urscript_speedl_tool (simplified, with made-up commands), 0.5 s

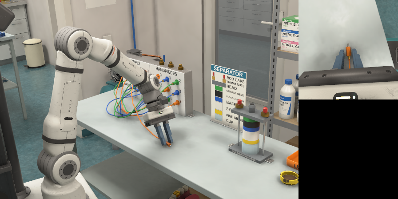R 24 707 1342, 26 87 -43, -85 -1 -53, 20. Base. Camera 722, -2 37 93, 100 6 0

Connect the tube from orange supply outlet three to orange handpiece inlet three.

speedl(in_tool([-0.001, 0.001, 0.001, 0.00, 0.00, 0.00]), a=5)
rq_move(255)
set_base([0.000, 0.000, 0.000])
